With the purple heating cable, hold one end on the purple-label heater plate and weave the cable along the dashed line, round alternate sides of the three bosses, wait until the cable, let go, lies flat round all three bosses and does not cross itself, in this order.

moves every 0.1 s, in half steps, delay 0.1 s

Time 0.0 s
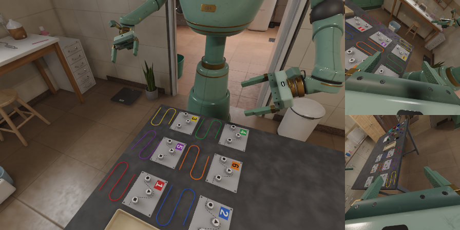C543 R440593451501543410406532515110e489542546 L554595370413544523513475596110e628546421

hold
R500498498
R504496488499494506500
R511492471498488514500
R520488455494480521500
R529480438491472529500e478512474
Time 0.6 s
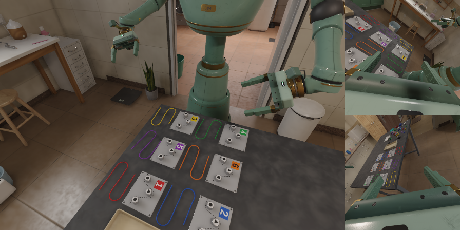C543 R441593448503543410405528510110e488543544 L554595370413544523513475596110e628546421

R536472421489464539500e467514468
R543464410486456548500e464516460
R553458403482450558500e462518451
R562450397478444569500e455516444
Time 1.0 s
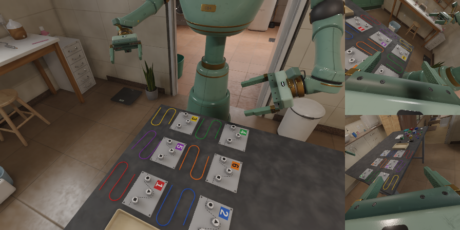C543 R449587432515538409401500484110e483546537 L554595370413544523513475596110e628546421

R570442394473440579500e450514437
R576436397467434586500e445508430
R579436406462432593500e441502425
R582434412457428600500e438496423
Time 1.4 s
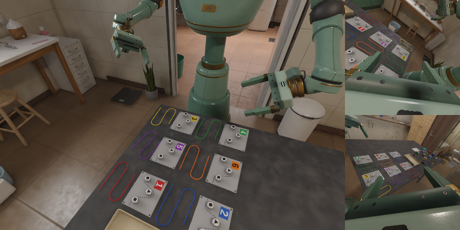C543 R463576410535534413433444451110e473549524 L554595370413544523513474596110e628546421

R582438424452426606500e434488420
R580440434447422613500e433478418
R574448447442422616500e432468420
R561456460442420618500e434460422
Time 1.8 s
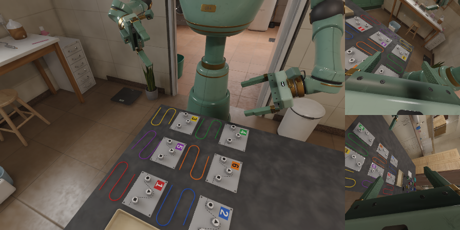C543 R481563393552539424521408467110e459547506 L554595370413544523513474596110e628546421

R550466470442418618500e436452424
R534472477441416620500e435442428
R517480483444414618500e438436435
R502486488446414619500e443430440
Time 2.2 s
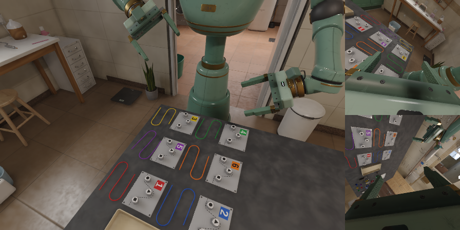C543 R492556386553556436585460535110e446537490 L554595370413544523513474596110e628546421

R485490491452416616500e447426451
R471492493457420610500e452424458
R459490493464420608500e457424464
R446490495470424605500e462424471
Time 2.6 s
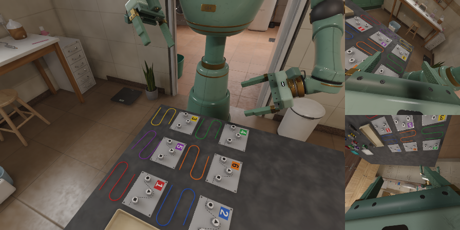C543 R489553384536572440542545579110e435522479 L554595370413544523513474596110e628546421

R440486496477430600500e465424478
R438484498483436592500e470428483
R433480499487442587500e475432490
R435480501493450578500e481440495
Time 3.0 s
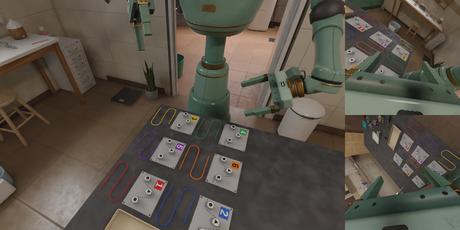C543 R476551382511578439457560568110e427506474 L554595370413544523513474596110e628546421

R437478502496456572500e484444497
R445480501500462563500e486452500
R453480502501468553500e490460500
R459482503501474543500e494468501
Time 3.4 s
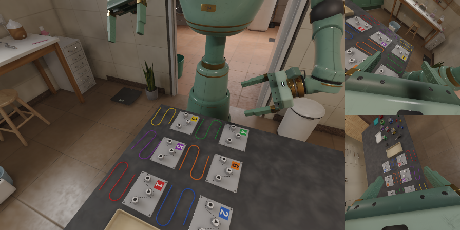C543 R463547382491576436414526543110e424494474 L554595370413544523513474596110e628546421

R469484503501482533500e493474505
R479490503502488523500
R488494500502494512500
hold
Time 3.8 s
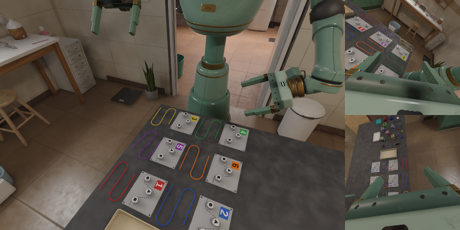C543 R456544383482573435404502529110e422488475 L554595370413544523513474596110e628546421

hold
R500498502500500500500
hold
hold
L498498502498502500500
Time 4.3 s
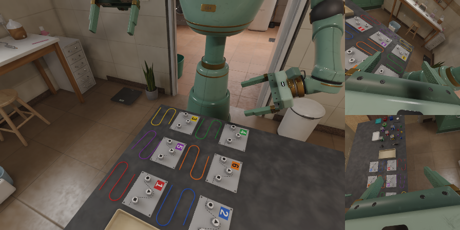C543 R455543383481573435404500528110e422488475 L554595370413544523513474596110e628546421

L492496501490508500500
L484494499482514501500
L476490500471522501500e495498483
L467486503461530502500e494496477
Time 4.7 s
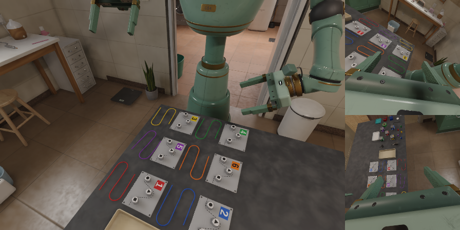C543 R455543383481573435404500528110e422488475 L551594370415546525520484597110e627546420

L461484502451538504500e488494474
L455482501442546505500e485492469
L451478502434554507500e482490463
L449476502428562508500e482488461
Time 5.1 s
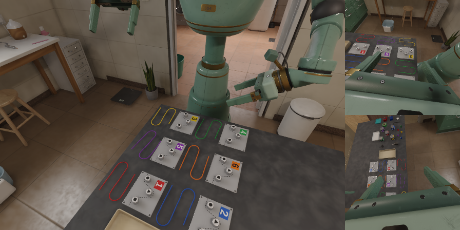C543 R455543383481573435404500528110e422488475 L543591371422555530548521585110e625545414

L447472501421568509500e479486456
L447470501415576510500e479482454
L449468502411584511500e478478452
L451466500407590511500e478476452
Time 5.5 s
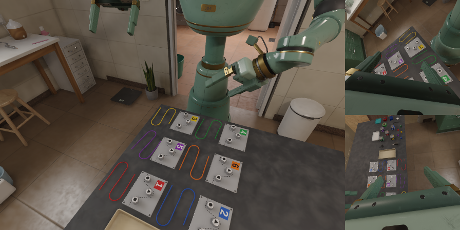C543 R455543383481573435404500528110e422488475 L531585371435569530576561524110e621542405

L451464500405596511500e478472450
L456462499403602510500e478468450
L460460497403604508500e480464452
L462458498402608504500e480462452
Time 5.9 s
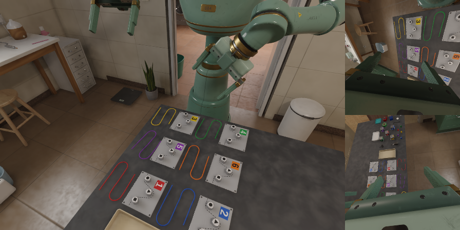C543 R455543383481573435404500528110e422488475 L521577371447583517553548430110e616536395

L466458498405610500500e481460454
L470456499405612496500e483456455
L476456500410608493500e487454459
L479458503411606489500e488454462
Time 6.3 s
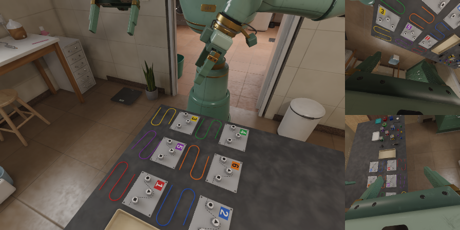C543 R455543383481573435404500528110e422488475 L514568370453588495477482404110e612527385

L483458503413602486500e489454466
L487460504418598482500e491456468
L491462507422592481500e494456473
L494466509428584480500e496458475
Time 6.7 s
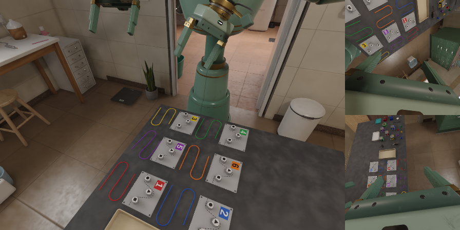C543 R455544383481573435404500528110e422488475 L511560371452584474421445471110e610517377

L496466510431578478500e496458477
L498472510437570477500e497464481
L500474510443564478500e498466486
L502478511450554482500e502470488
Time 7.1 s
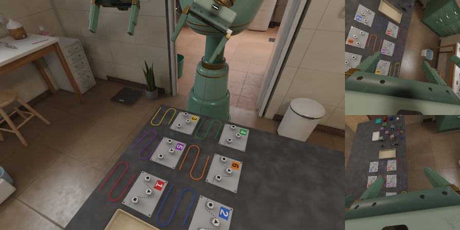C543 R455543383481573435404500528110e422488475 L510553373446576463418463543110e609509372

R502500500 L503480509456546485500e502472488
L503484507464538486500
L503488507472530487500
L503490507479522490500
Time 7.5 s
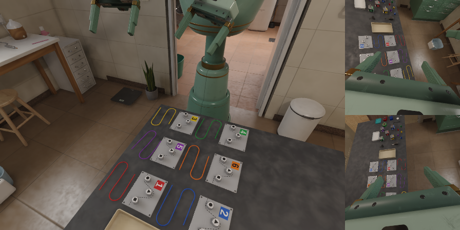C543 R455544383481573435404500528110e422488474 L511549374442570458435491575110e609503370

L501494504487514496500
L502498502
L502498502498502500500
hold
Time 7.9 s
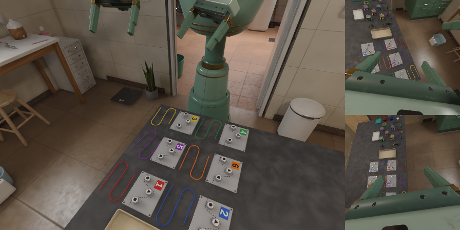C543 R455543383481573435404500528110e422488474 L511548375440568457442500581110e610501370

L500500500
hold
R500502500 L500502500
R500506500e500508500 L500506502e498506500
R500516502e500520502 L500514502e500516500
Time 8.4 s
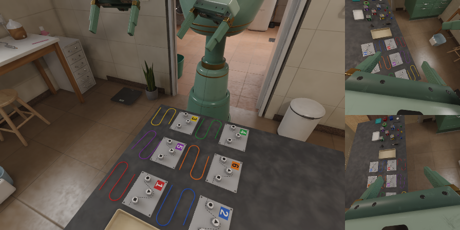C543 R455544383481573435404500528110e422488474 L511549375440568457442500581110e610501370

R500524502e500530502 L500524500e500528500
R500530500e498538502 L500532500e500538500
R502538500e498546500 L502540500e500546500
R502546500e498550500 L502546500e500550500
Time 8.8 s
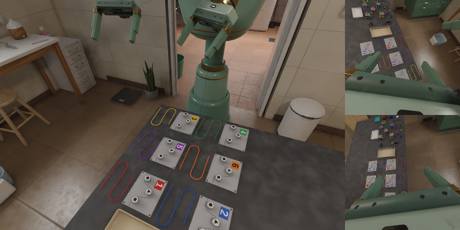C543 R455550383481573435404500528110e422494475 L511555375441568457442500581110e609507370

R500554500e500556500 L500552500e500554500
R500552500e500554500 L500552500e500554500
R500546502e498550500 L500546500e500550500
R500540502e498546500 L502540500e500546498
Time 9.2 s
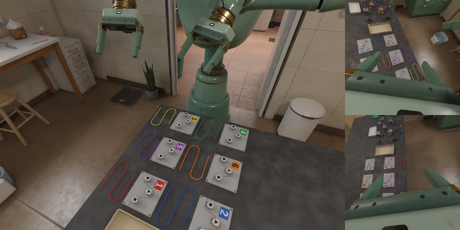C543 R455561383481573435404500528110e422506475 L511566375441568457442500581110e610518370

R500542500e498548500 L502540502e498546498
R500542500e498546498 L500542500e498546498
R500540500e496546497 L500540500e498546498
R500542500e496546497 L500540500e498548498
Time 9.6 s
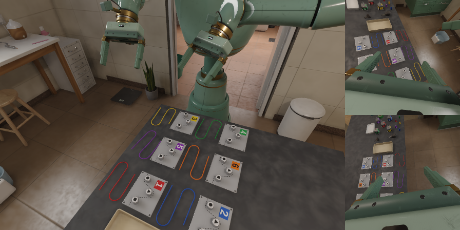C543 R455570383481573435404500528110e421516474 L511575375441568457442500581110e610528369

R502544500e496548497 L500544500e498550498
R502542502e496548497 L500544500e499548496
R500544502e496550497 L500544500e499550496
R500546500e496550497 L500544500e499550496
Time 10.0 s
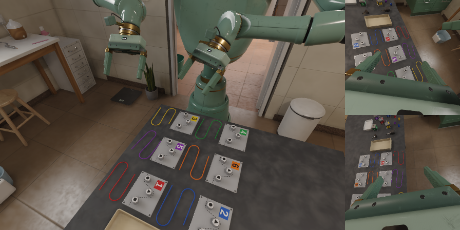C543 R455579383481573435404500528110e420526474 L511584375440568457442500581110e609539368

R500544500e496550497 L502542502e499550496
R500542500e496548497 L502542502e499550496
R500544500e496550497 L500544500e499552496
R500542500e494548497 L500542500e497550495
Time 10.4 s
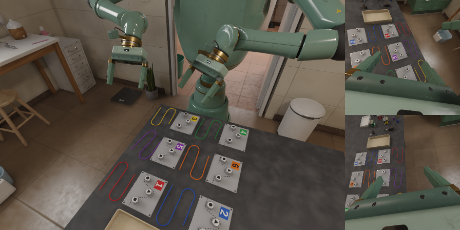C543 R455589383481573435404500528110e419536473 L511594375440568457442500581110e609549368

R500542500e494548497 L500542500e497550495
R500540500e494548497 L500542500e497550495
R502540500e494548497 L500542502e497550495
R502540502e495548495 L502542502e497550495
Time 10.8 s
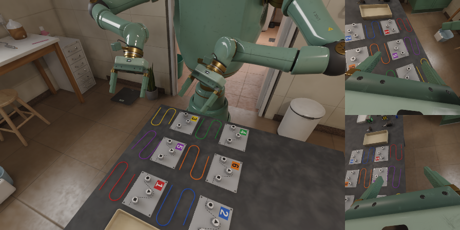C543 R455598383481573435404500528110e418547473 L511603375440568457442500581110e609560367

R500542502e495548495 L502542500e497550493
R500542500e495550495 L500542500e497552493
R500544500e495552495 L500542500e497554495
R500544500e495552495 L500542502e497554495
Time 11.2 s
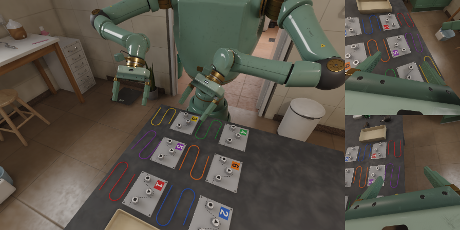C543 R455607383481573435404500528110e417557472 L511612375441568457442500581110e608571365

R500540500e495550495 L500540500e497552495
R502536500e493548495 L500536500e495550493
R500530502e493546495 L502532500e495550491
R500522502e493538495 L500524502e495544493
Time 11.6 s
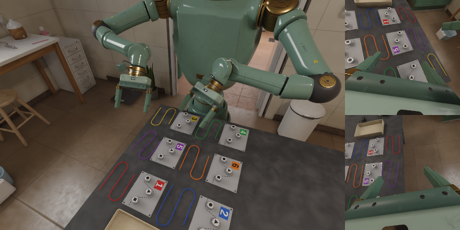C543 R455616383481573435404500528110e416568471 L511621375440568457442500581110e608582364

R500514500e496526497 L500514502e496530497
R502506500e500514500 Le498516500
R502502502
hold
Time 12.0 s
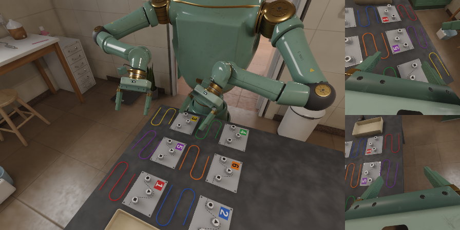C543 R455618383481573435404500528110e415574470 L511623375440568457442500581110e607589363

hold
R510508488507500497460
R523516473515502494460
R533526459523504494460
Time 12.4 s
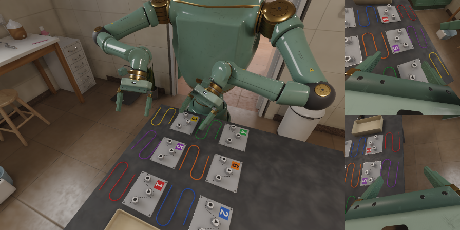C543 R457619381482575437404500528095e415574469 L511623375440568457442500581110e607589363

R543532450528504490460
R545532447530502489466
R547532447532502489500 L500500500
R547528447532504489500
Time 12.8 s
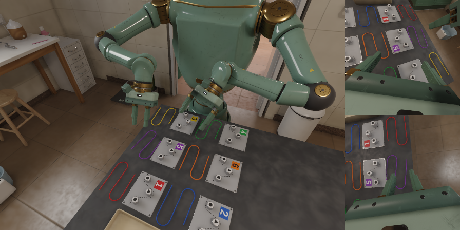C543 R465626370486588455405500530036e423574452 L511623375441568457442500581110e607589363

R545528449530504489500
R540530454526502490500
R535534461524502492500
R525536474515502494500
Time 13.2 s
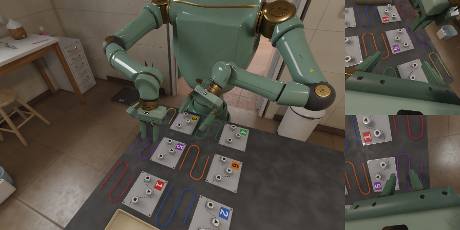C543 R474633360492597475406500533036e437574435 L511623375441568457442500581110e607589363

R512534488
R502520498500500500500
hold
R500500500
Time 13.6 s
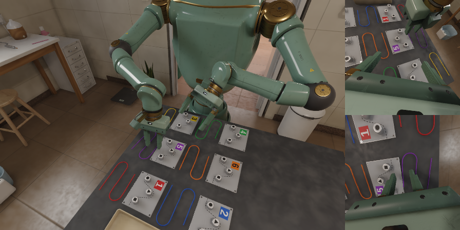C543 R477638357493598480406500534036e444576430 L511623375441568457442500581110e607589363

hold
R500500500500500500464
R502504498497500493500
R509506497494500487500
R509508495494500485500
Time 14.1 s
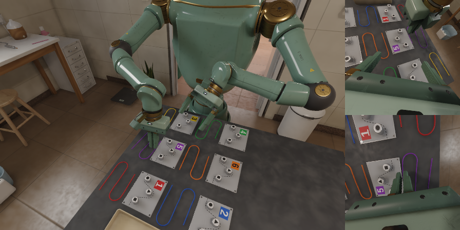C543 R477639357495598480406502534000e444577430 L511623375440568457442500581110e607589363

R507508497494500487500
R504510499496500487500
R502510500496500489500
R500510502495500491500
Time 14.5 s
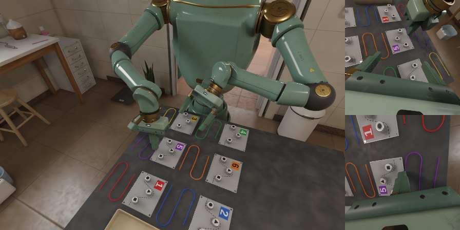C543 R479641356505597476407513533000e442580433 L511623375440568457442500581110e607589363

R500510502
R500510500
R500510500
R500512502
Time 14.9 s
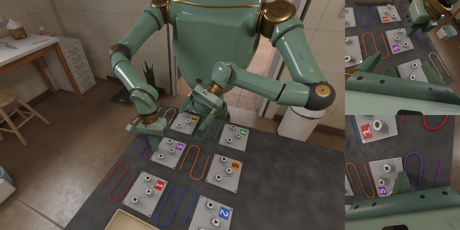C543 R478643356509596474407517533000e441582435 L511623375440568457442500581110e607589363

R500500500
hold
hold
hold
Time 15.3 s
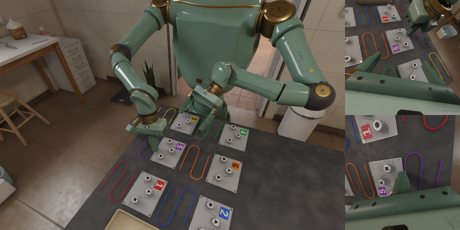C543 R478643356509596474407517533000e441582435 L511624375441568457442500581110e607589363

hold
hold
R495500505
R489500506
R485500506
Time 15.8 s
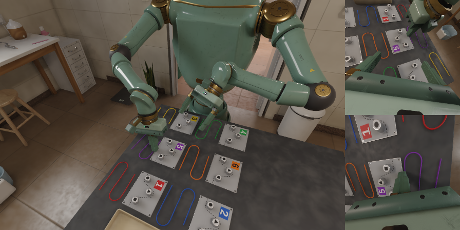C543 R478643356509596474407517533000e441582435 L511623375440568457442500581110e607589363

R487498506
R493490505503494509500
R498482502505488519536
R500478500506484523500
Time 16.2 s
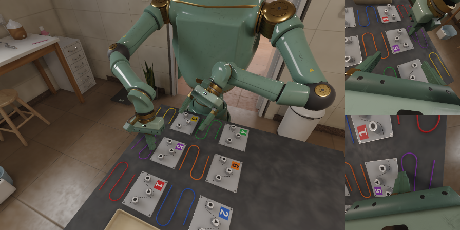C543 R475642357505597476406513530000e440581436 L511623375441568457442500581110e607589363

R495480503507484521500
R495486503504490513500
hold
hold
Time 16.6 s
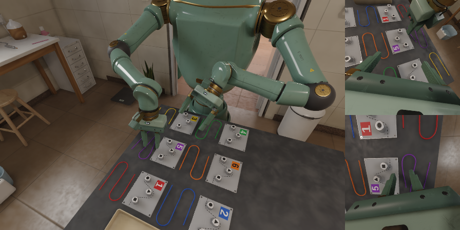C543 R475639358496598479402500522036e442577432 L511623375440568457442500581110e607589363

R500500500
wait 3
R502500502500500500475
R501504506
R501508508
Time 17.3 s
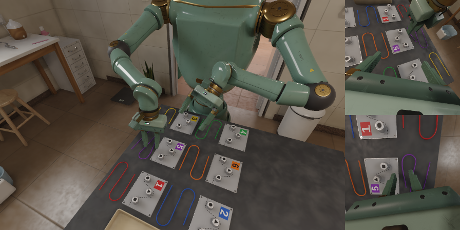C543 R475639358496598479402500522018e442577432 L511623375440568457442500581110e607589363

R501508508
R501508508
R501508508
R501508508
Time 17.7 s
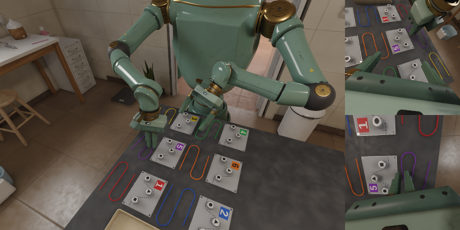C543 R475641359496598479402500522011e441578433 L511623375440568457442500581110e607589363

R503508509
R501508508
R499510504
R500510502
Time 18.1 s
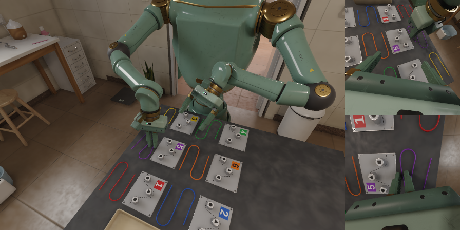C543 R475643361496598479402500522011e440580434 L511623375440568457442500581110e607589363

R500510500
R500510500
R500498500
hold
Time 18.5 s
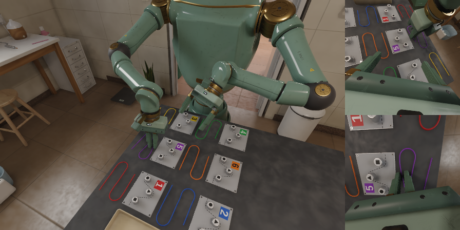C543 R475644361496598479402500522011e441580434 L511623375440568457442500581110e607589363

hold
hold
hold
hold
